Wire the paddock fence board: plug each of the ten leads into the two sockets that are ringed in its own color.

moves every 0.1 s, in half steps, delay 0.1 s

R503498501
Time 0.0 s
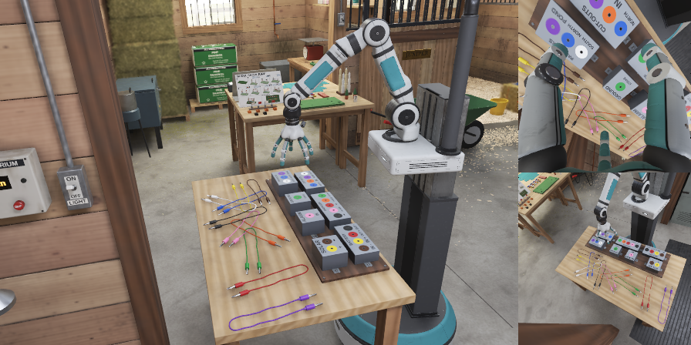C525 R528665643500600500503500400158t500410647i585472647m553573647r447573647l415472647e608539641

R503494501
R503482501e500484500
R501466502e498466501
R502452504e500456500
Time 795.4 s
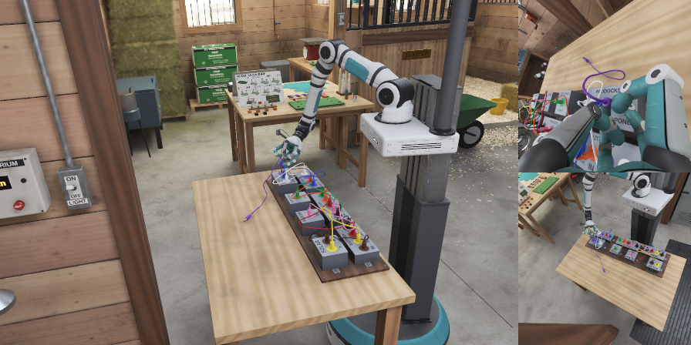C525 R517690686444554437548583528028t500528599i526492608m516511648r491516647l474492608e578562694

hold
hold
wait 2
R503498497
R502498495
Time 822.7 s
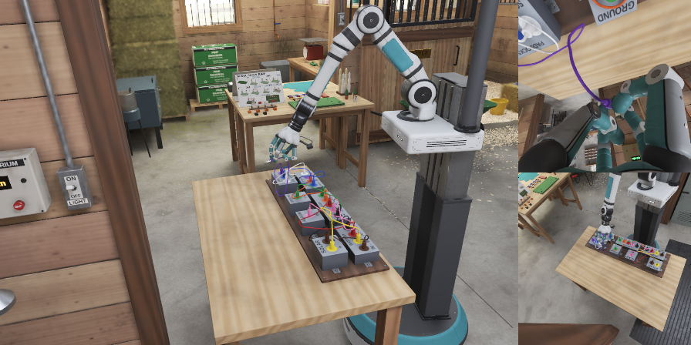C525 R512663637448585494424451457027t500528600i526492608m513513648r488513647l474491608e603526638

R535488540508536492500
R536490539507536491500
R535492541506536489500
R533494540505536487500
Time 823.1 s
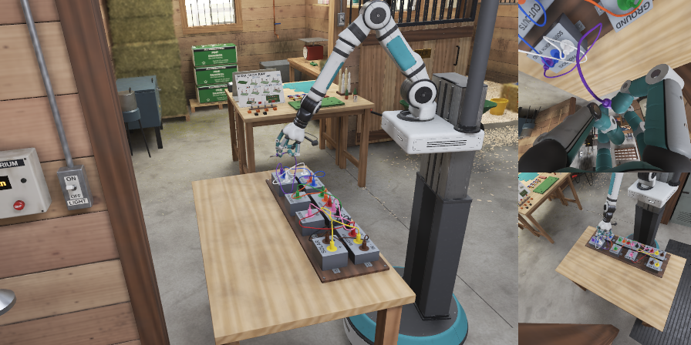C525 R519661646455589512412458478027t500528600i526492608m513513648r488513647l474491608e607523637

R533494540503536488500
R532494538503536488500
R532496538501536487500
R529496537498534486500
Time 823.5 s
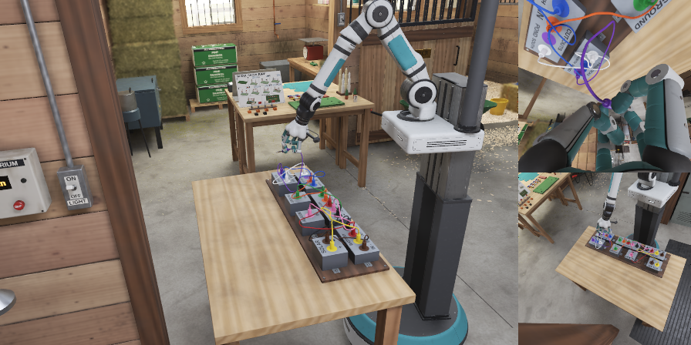C525 R526660654469592523405467502027t500528600i526492608m513513648r488513647l474491608e608522637

R527496538495534485500
R527498536494534485500
R526500535492534486500
R526498535490534487500
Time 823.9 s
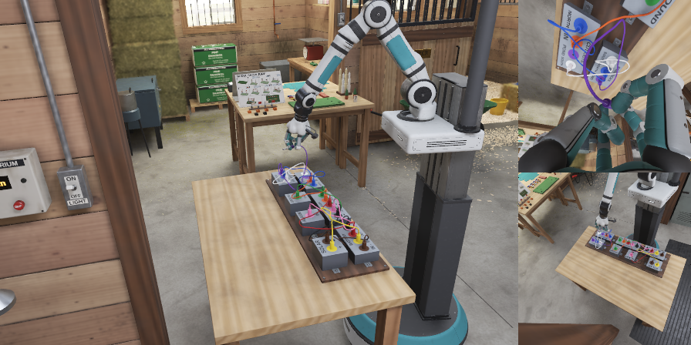C525 R532660662486596525406479528027t500528600i526492608m513513648r488513647l474491608e607523640

R526500535489534485500
R525500533487532486500
R523502534485532487500
R523502534484532487500
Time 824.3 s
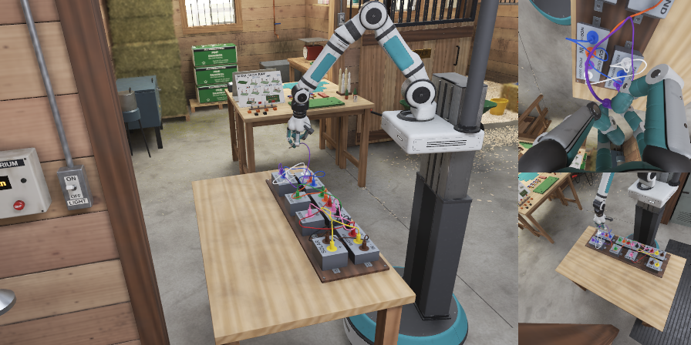C525 R537660668500598518414490550027t500528600i526492608m513513648r488513647l474491608e606524644

R522502532484532487500
R522502532482530488500
R523506529480530489500
R522506530481530491500
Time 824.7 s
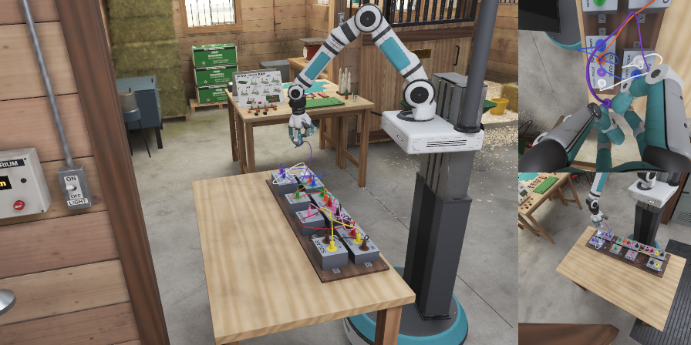C525 R542662674511599503428506569027t500528600i526492608m513513648r488513647l474492608e604527650

R521508528481530491500
R521510528479528492500
R520514526477528492500
R518518523474528491500
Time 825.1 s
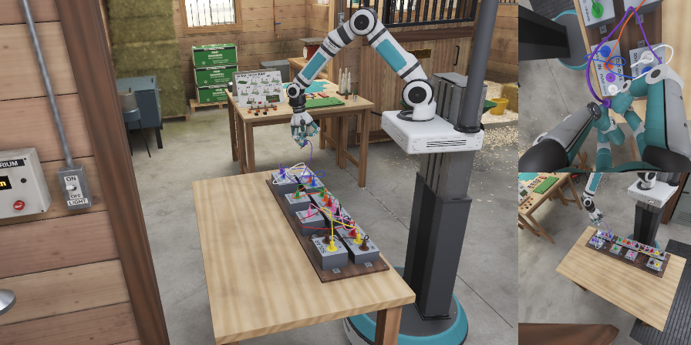C525 R547664680517597482448525582027t500528600i526492608m513513648r488513647l474491608e601532661

R512524517474526491500
R507530510473524492500
R504534505471524493500
R503534503472524495500
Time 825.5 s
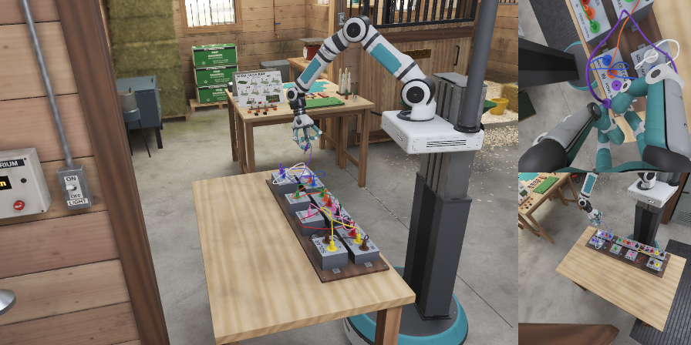C525 R548670682518591462464542583027t500528600i526492608m513513648r488513647l474491608e598538669

R503532501471522498500
R504532500471522498500
R505532502471522498500
R503532503469522498500
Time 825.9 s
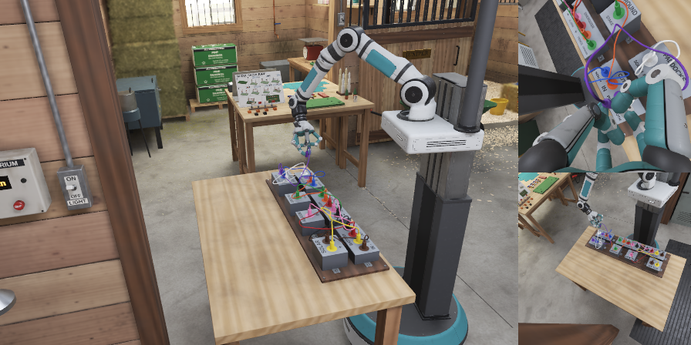C525 R548678682511577438482563575027t500528600i526492608m513513648r488513647l474491608e594552681

R503534501470522500500
R504536500471522499500
R504546500482514499500
R502554499492504497500
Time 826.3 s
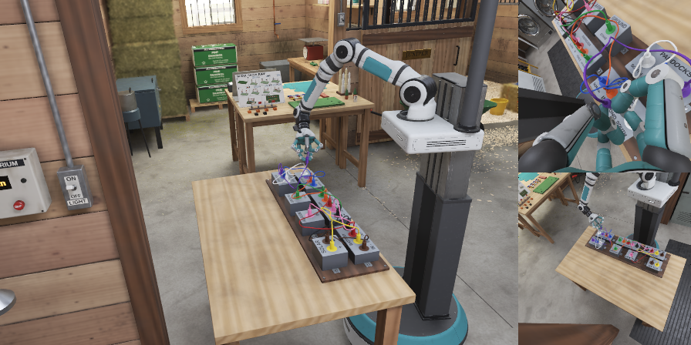C525 R548686682502563423492577563027t500528600i526492608m513513648r488513647l474492608e593565690

R501544497
R501530497
R502514499500500500500
hold
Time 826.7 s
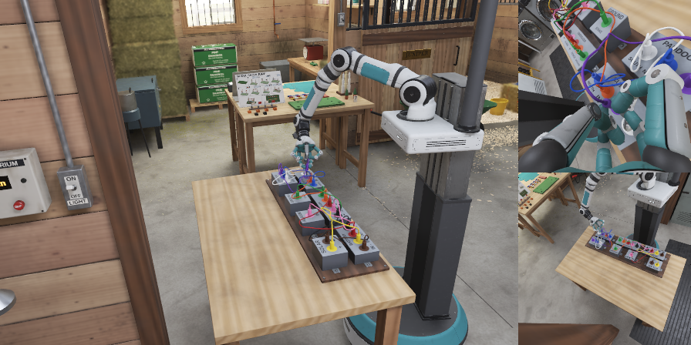C525 R548694682503562422493578562026t500528600i526492608m513512647r488513647l474492608e591571692

hold
hold
hold
R504498498
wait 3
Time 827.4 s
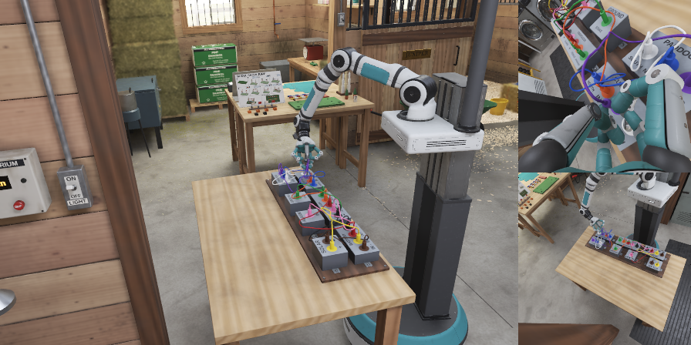C525 R548694682503562422493578562026t500528600i526492608m513512647r488512647l474492608e591572692

R502500499497502499500
R504502498496502495500
R504504498
R502506499
R502508499
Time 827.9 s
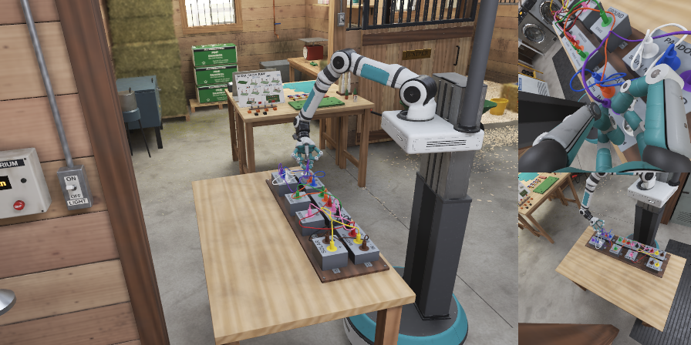C525 R548694682503561421495579561026t500528600i526492608m513512647r488512647l474492608e591573692

R502510499
R502512499
R504512498
hold
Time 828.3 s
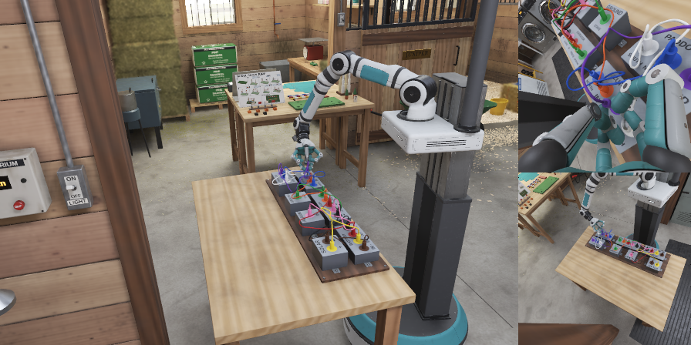C525 R548697682503561421495579561026t500528600i526492608m513512647r488512647l474491608e591575693

R502502499
hold
hold
Rm503505500r497505500
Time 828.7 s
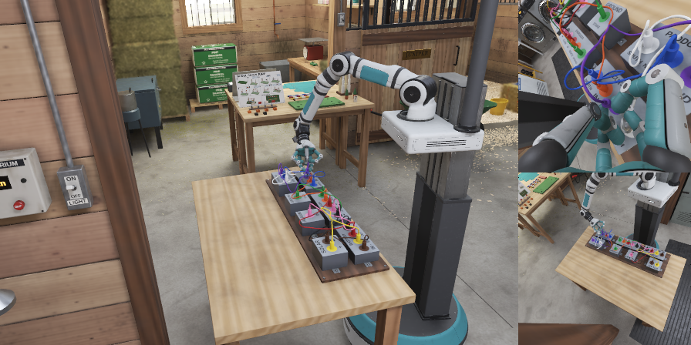C525 R549698682503561421495579561026t500528600i526492608m513512647r488512647l474492608e590576693

hold
Rm503505500r497505500
Rm503505500r497505500
Rt500500499m502506500r497505499
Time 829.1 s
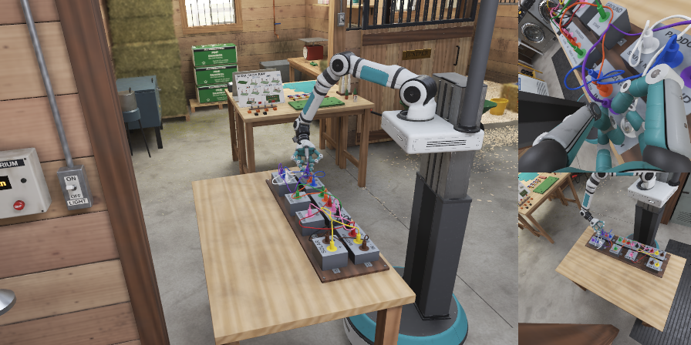C525 R548698682503561421495579561031t500528600i526492608m515514646r485516647l474492608e591576693

Rm501506500r498505499
Rm501507500r498506500
Rm501508500r497507500
Rt500500501m502508501r497507501
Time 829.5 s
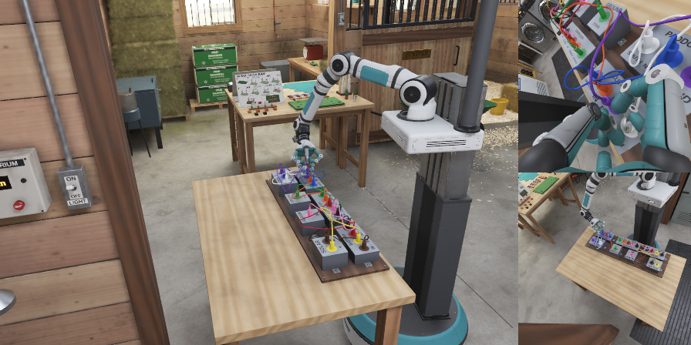C525 R548698682503561421495579561038t500528599i526492608m516518645r482522646l474492608e591576693

Rm503508501
Rm504508502
hold
hold
Rt500500499
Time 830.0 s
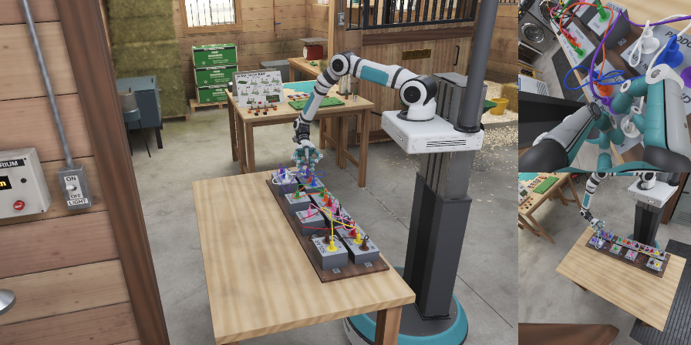C525 R549698682503561421495579561046t500528600i526492608m519524646r480528647l474492608e591576693

R502496499500498500500
R501486497510494502500
R501474497520490506500t500500501
R503474497526486509500t500500501
R502480495527486508500
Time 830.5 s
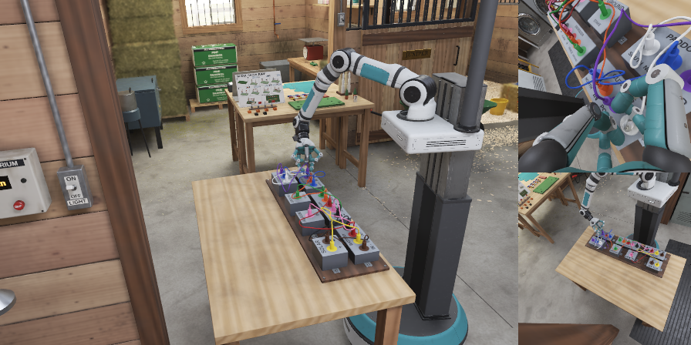C525 R548695682505569427489573568048t500528600i526492608m520527647r480528647l474492608e591567689

R500484496530486509500m500501500
R501484497530484509500
R501486497530484509500
R500486496530484509500
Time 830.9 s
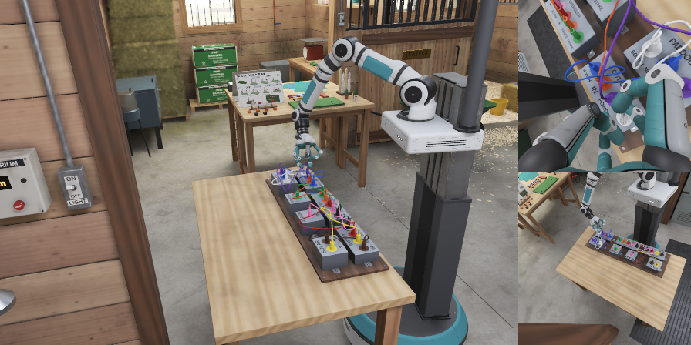C525 R548692682507581442478558579049t500528600i526492608m520528647r480528647l474492608e591558683

R503484497532486508500
R503486497532486508500
R503486497530484509500
R501486497530484509500
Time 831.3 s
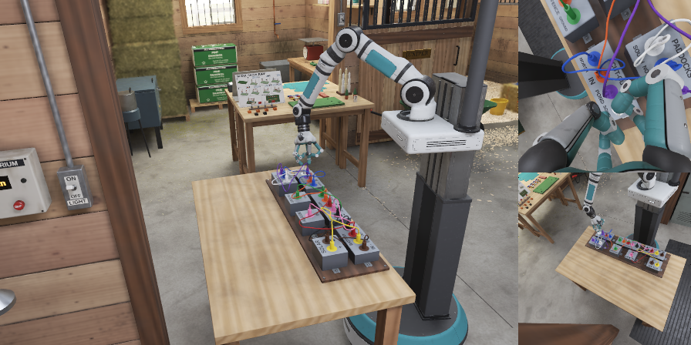C525 R548690682507594467464534587049t500528600i526492608m520528647r480528647l474492608e594545672

R501486497530486509500
R501488497530486509500
R501488497530484509500
R501488497527486508500
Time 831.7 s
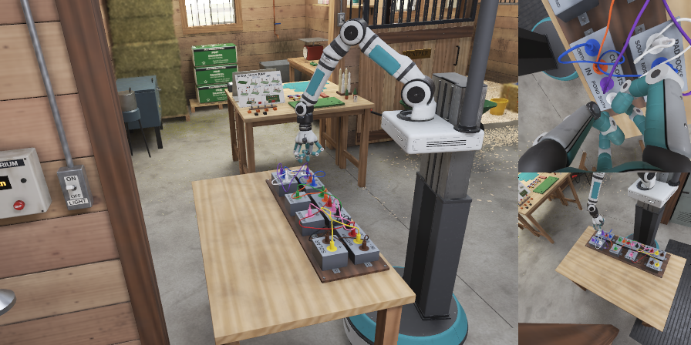C525 R548687682503599489452511587049t500528600i526492608m520528647r480528647l474492608e596538664

R501490497518492505500
hold
hold
hold
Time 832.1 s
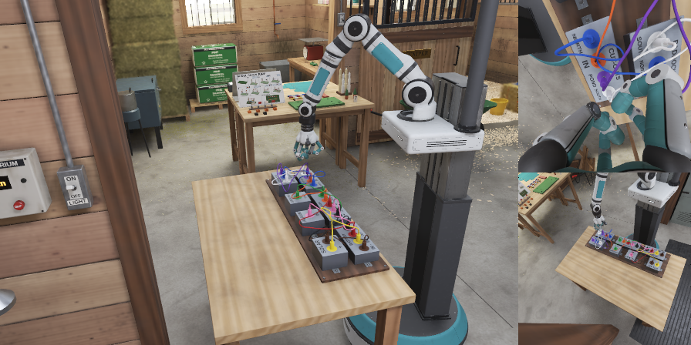C525 R548686682500600500448500585049t500528600i526492608m520528647r480528647l474492608e597536661

hold
Rt500496511m498497500r502497500
Rt500483531
Rt500477534m498497500
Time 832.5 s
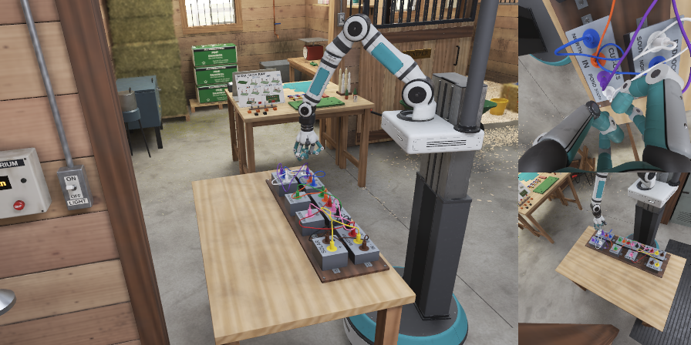C525 R548686682500600500448500585044t500524612i526492608m519526647r481526647l474492608e597536661

Rt500481520
Rt500484508
Rt500485505
Rt500482507
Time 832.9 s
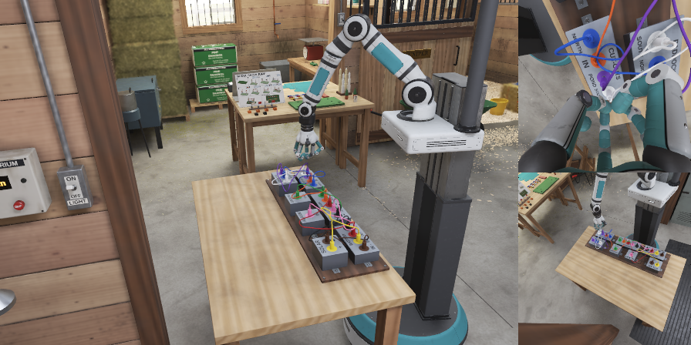C525 R548686682500600500448500585027t500503634i526492608m518525647r482525647l474492608e596536661

Rt500480508
Rt500480507
Rt500487503
Rt500493500
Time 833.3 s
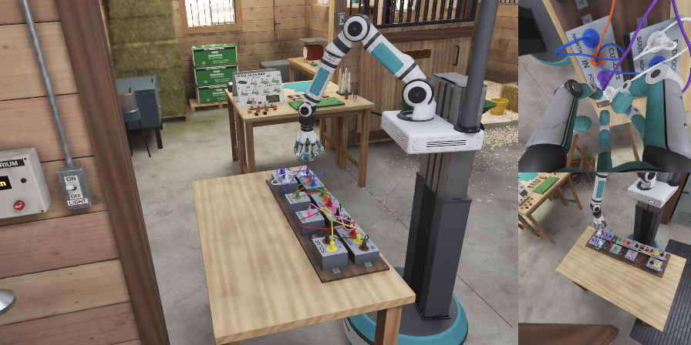C525 R548686682500600500448500585039t500479643i526492608m518525647r482525647l474492608e596536661

hold
R502504499t500497501
R502524499t500494504
R501544502
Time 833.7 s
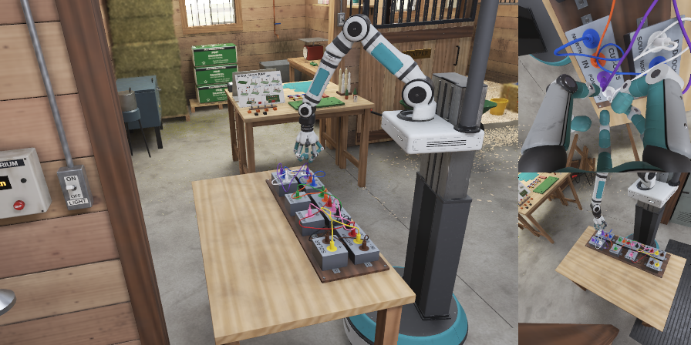C525 R548688682500600500448500585043t500473644i526492608m518525647r482525647l474492608e595538662

R503544501
R503532501
R502514499
R502502499
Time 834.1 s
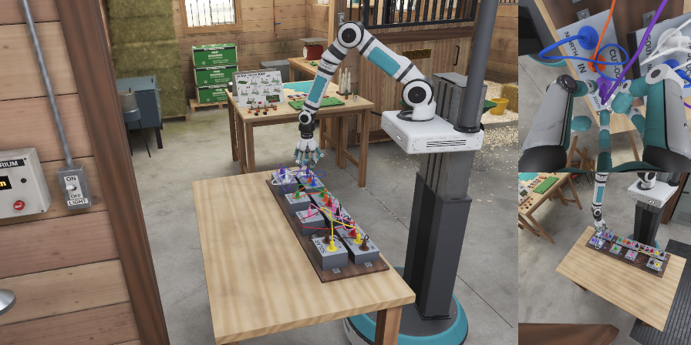C525 R548696682500600500448500585046t500470646i526492608m518525647r482525647l474492608e591543664

hold
hold
Rt500512502m495493501r505493501
hold
Rt500512502m495493501r505493501
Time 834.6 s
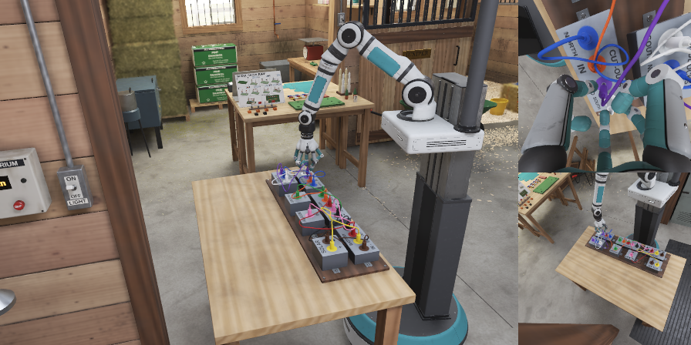C525 R548696682500600500448500585039t500475648i526492608m517523648r483523648l474492608e591543664

Rt500512498m495493500r505493500
Rm495493500r505493500
Rm494492499r506492499
Rt500504499m493491497r507490497
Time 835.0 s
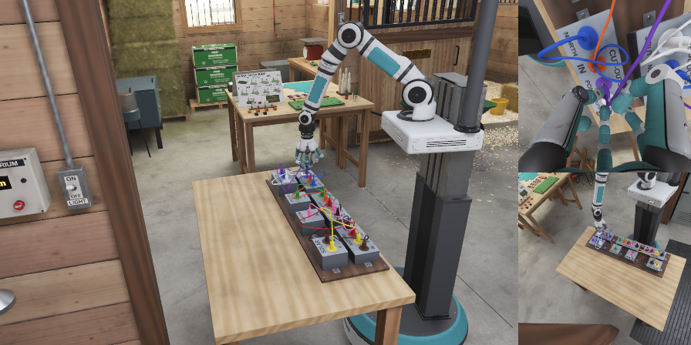C525 R548696682500600500448500585017t500488647i526492608m511515648r489515649l474491608e591543664

Rt500504499m493490496r507490496
Rt500504499m494492496
Rt500504499r504495497
Rt500504498
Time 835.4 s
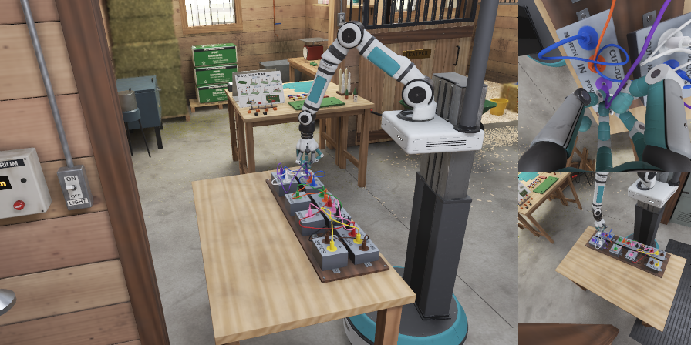C525 R548695682500600500448500585003t500490647i526492608m507508647r494506646l474491608e591542664

hold
Rt500504497m494492494r504497498
R503504501t500503496m491488491r507496496
R503510501m490486489r509495495
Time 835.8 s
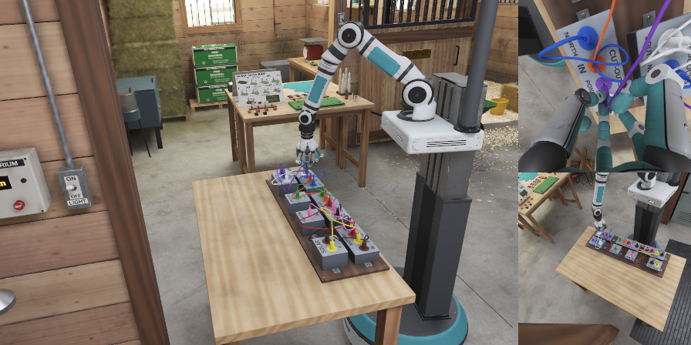C525 R548695682500600500448500585002t500490647i526492608m506508647r495505645l474492608e591542664

R502516499m489487489r510495494
R504520498t500506497m489487489r511496493
R506526498
R506534498t500503501m496498499r502502500
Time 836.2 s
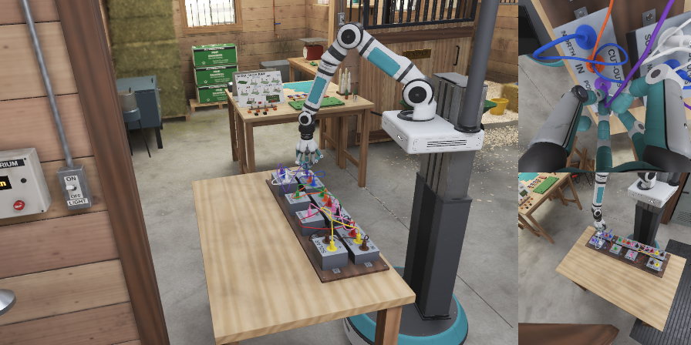C525 R547697683499600500448500585000t500487646i526492608m506505645r496502644l474492608e591544664

R504538498t500506501m493498498
R503536497t500508501m491496497r503502500
R501536497t500508499m489493494r503500500
R499524498t500507498m489490492
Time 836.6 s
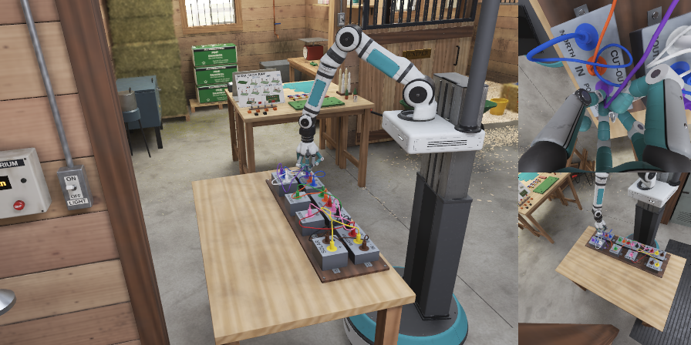C525 R548701682500600500448500585001t500490648i526492608m504507646r494505645l474491608e589547665

R498516501t500506495m489487490r504498498
R498504501
R498498501
R500494500t500500498m499495496r505498497
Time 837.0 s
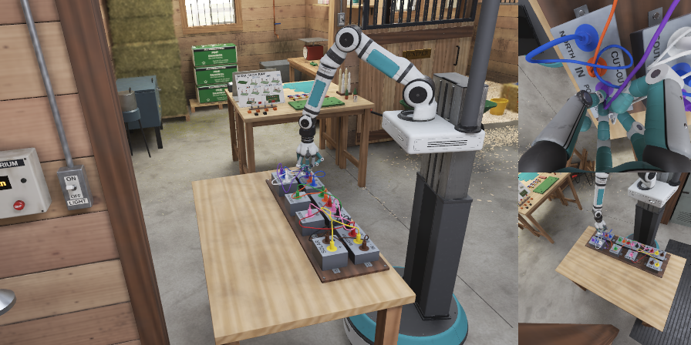C525 R548701682500600500448500585001t500490648i526492608m503508647r494505646l474492608e589546665

Rt500501497m499492495
Rt500502496m501491494r505499498
Rt500504495m498493495
Rt500507496m496492494
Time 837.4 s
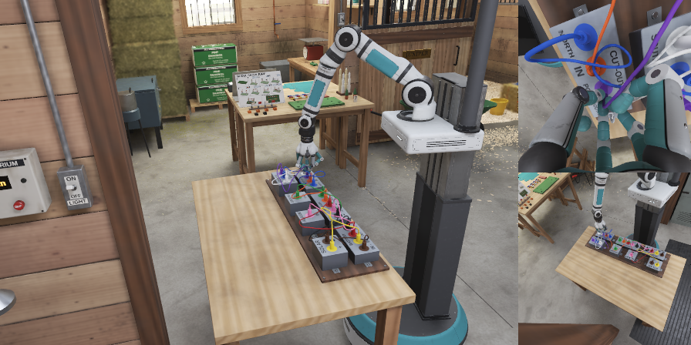C525 R548700683500600500448500585001t500487646i526492608m505505645r495504645l474491608e589546665

Rt500498498m505505500r495507501
Rt500489497m506507501
Rr495507501
Rt500485500m505508500r495507500
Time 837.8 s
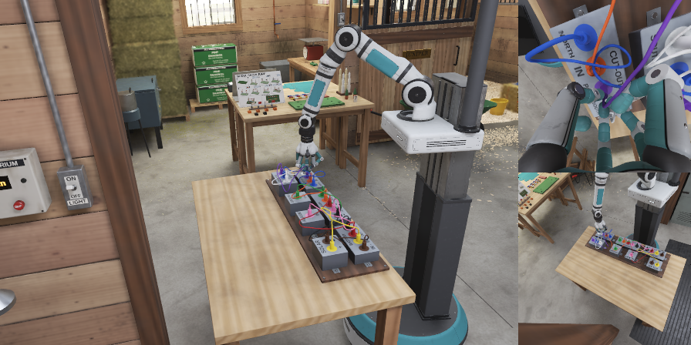C525 R548700682500600500448500585015t500480643i526492608m509510645r491510646l474492608e589546664

Rt500488503m504508500r495507500
Rt500492504m504509500r495508500
Rt500497503m506511502r494509501
Rm506509502r495509501
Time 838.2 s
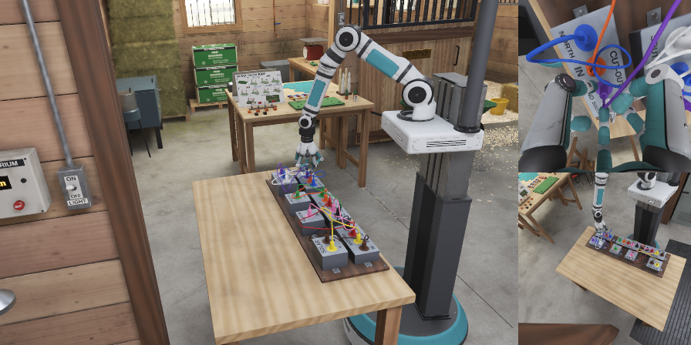C525 R548700682500600500448500585036t500469646i526492608m514519645r486519646l474492608e589546665

Rr496506501
hold
hold
hold
R502456499
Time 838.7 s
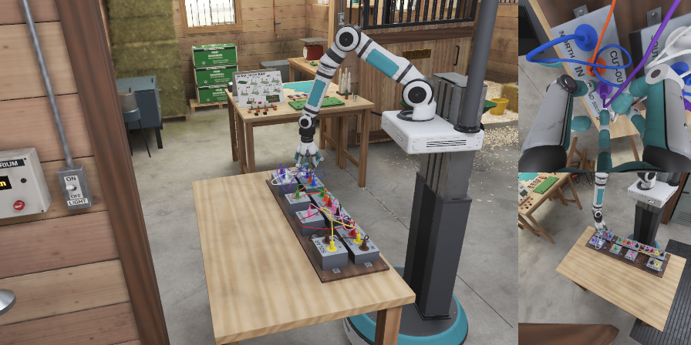C525 R548700682500600500448500585045t500469647i526492608m518525646r482524647l474492608e589546665

R502412499
R506394499
R512398497
R517400493
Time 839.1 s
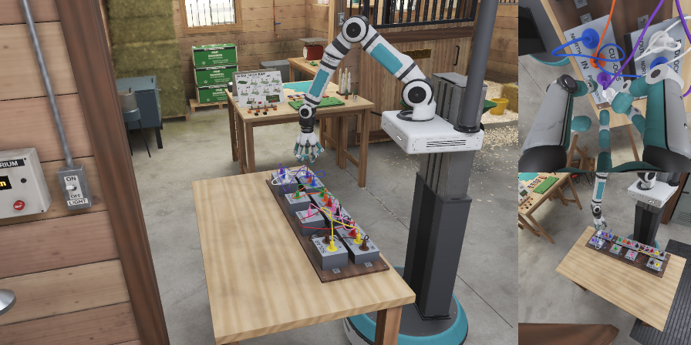C525 R548685682499600500448500585045t500469647i526492608m518525646r482524647l474491608e597535661

R524404490
R533408486
R542410482
R548418479
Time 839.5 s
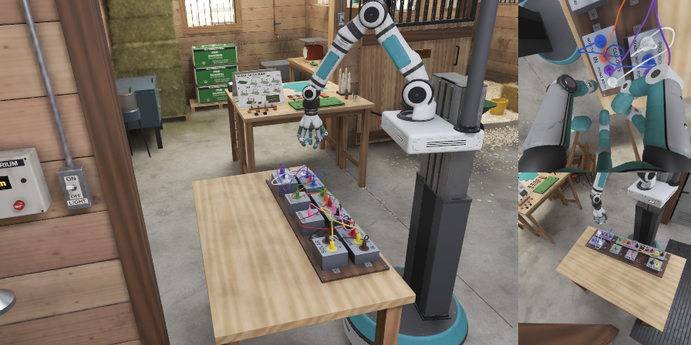C525 R553664680499600500448500585045t500469647i526492608m518525646r482524647l474491608e612522654

R547432482
R530460489
hold
hold
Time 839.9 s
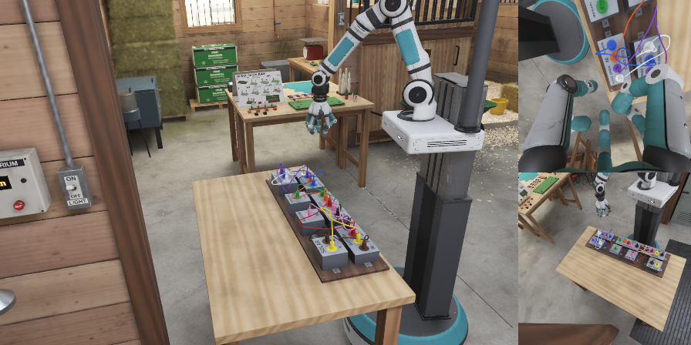C525 R562650676499600500448500585045t500469647i526492608m518525646r482524647l474492608e627514648

hold
hold
hold
hold
hold
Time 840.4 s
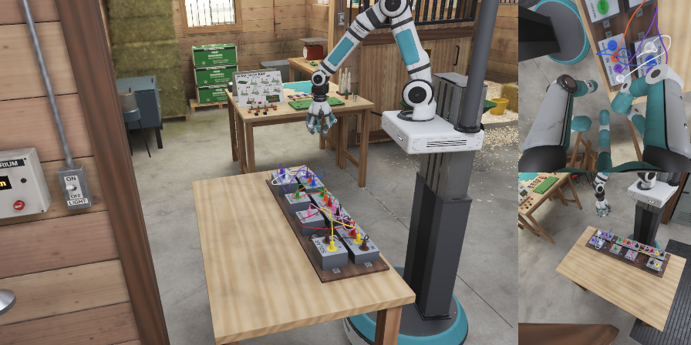C525 R562650676500600500448500585045t500469647i526492608m518525646r482524647l474492608e627514648

hold
Rt500497501i501500504m502502501r498503501l499500504
Rt500483505i509497521m510513505r490514505l491497521
Rt500464505i532489537m522531505r478531505l468490537
Rt500453501i548484534m530541500r470541500l452485534
Rt500458496i551483518m526536496r474536496l449484518
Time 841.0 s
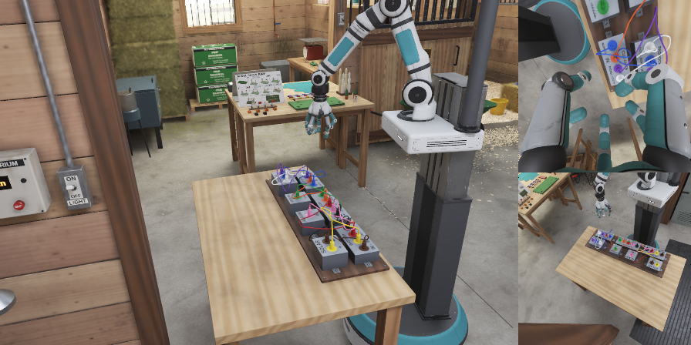C525 R562650676500600500448500585092t500445652i542487638m532543652r468543652l458486637e627514648

Rt500473494i533489503m516522494r484523494l467489503
Rt500487496i516495498r493510496l484494498
hold
hold
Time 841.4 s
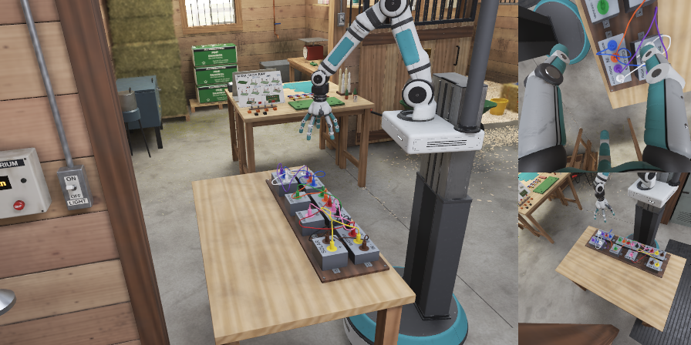C525 R562650676500600500448500585158t500410647i584473647m552572647r448572647l416472647e627514648

Rl499500500
Rt500501500
Rt500501500
hold
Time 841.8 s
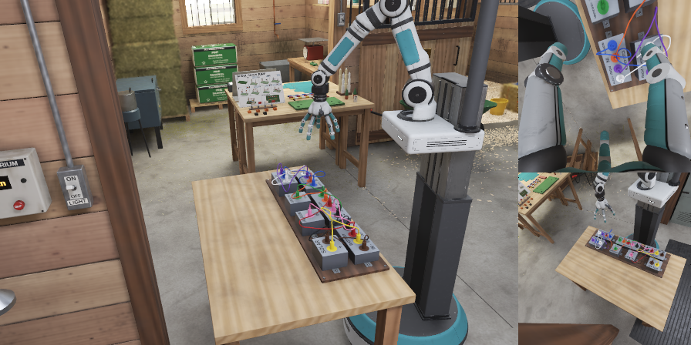C525 R562650676500600500448500585158t500410647i585473647m553572646r447573647l414472647e627514648

hold
hold
hold
hold
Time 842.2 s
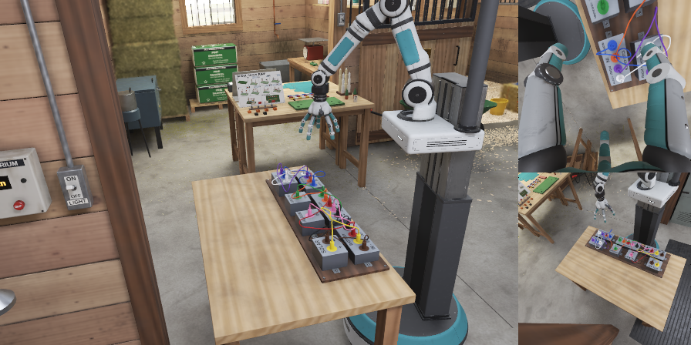C525 R562650676500600500448500585158t500410647i585473647m553572646r447573647l414472647e627514648

hold
